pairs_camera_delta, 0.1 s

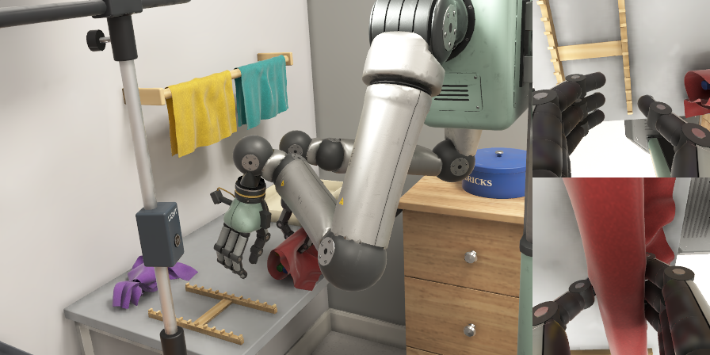R 87 154 1388, 9 95 30, 85 9 -52, 15, tips 0 -27 144, 23 6 146, 0 6 146, -23 6 146. L -44 170 1192, -9 91 41, 68 -25 69, 34, tips 0 27 145, 23 -25 146, 0 -25 147, -23 -25 147. Base. Camera 1393, -9 -95 -31

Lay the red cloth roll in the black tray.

R: position x=-2 y=-9 z=-2 rotation rx=+0.2 ry=+0.3 rz=+0.7 grip=-15 thumb thumb_x=+0 thumb_y=+12 thumb_z=-3 index index_x=+0 index_y=-7 index_z=-3 middle middle_x=+0 middle_y=-8 middle_z=-3 ring ring_x=+0 ring_y=-7 ring_z=-3 | L: grip=+1 thumb thumb_x=+0 thumb_y=+0 thumb_z=+0 index index_x=+0 index_y=-1 index_z=+0 middle middle_x=+0 middle_y=+0 middle_z=+0 ring ring_x=+0 ring_y=+0 ring_z=+0 | base forward=+0 left=+0 turn_left=+0.0
